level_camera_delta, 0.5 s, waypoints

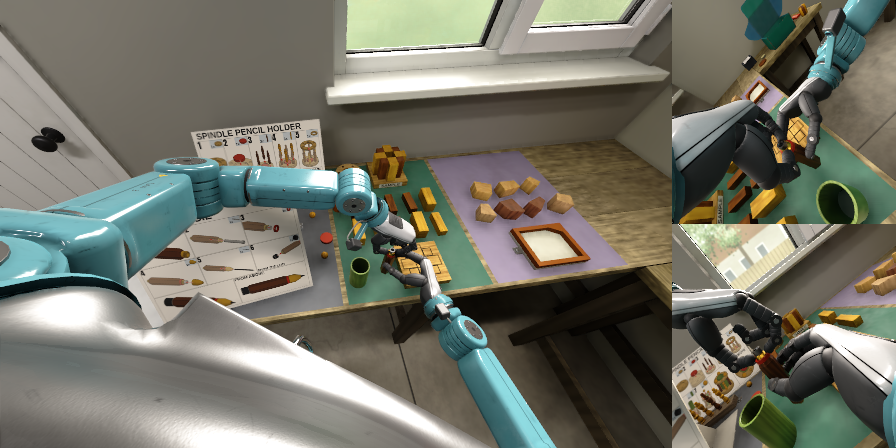R 140 554 299, -85 18 49, 50 -1 87, 17, tips 16 29 124, 24 61 125, 6 62 125. L 136 523 303, 0 100 -1, -100 0 -1, 8, tips 18 -30 107, 18 -62 109, 6 -44 64. Base. Head 25 53. Camera 668, 0 80 60, 100 0 0

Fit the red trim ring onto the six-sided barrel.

R500500498500500500486t502522492i498489496m499490495 L500480500500500500508t499507500i499492500m500501503 B500500500 E499500
